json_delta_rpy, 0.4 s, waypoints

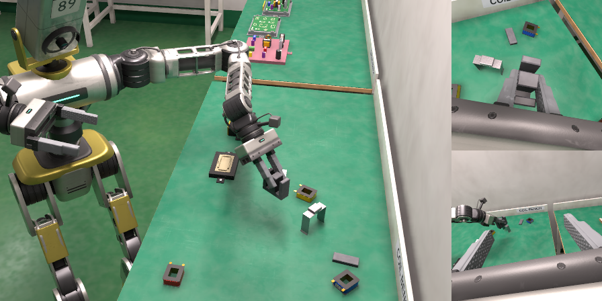R 427 -53 427, 60 77 -21, 79 -61 5, 110. L 521 379 181, 70 11 -71, 16 -99 1, 27. Base. Camera 1267 -263 972, -68 45 -58, 55 84 0

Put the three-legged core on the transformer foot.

{"right": {"position": {"x": -0.9, "y": -0.1, "z": 0.5}, "rotation": {"roll": 0.0, "pitch": -0.1, "yaw": 0.0}}, "left": {"position": {"x": -1.3, "y": 0.1, "z": 1.5}, "rotation": {"roll": 0.0, "pitch": -0.1, "yaw": 0.0}, "grip": 0.17}, "base": {"forward": -48.4, "left": -4.0, "turn_left": 10.7}}
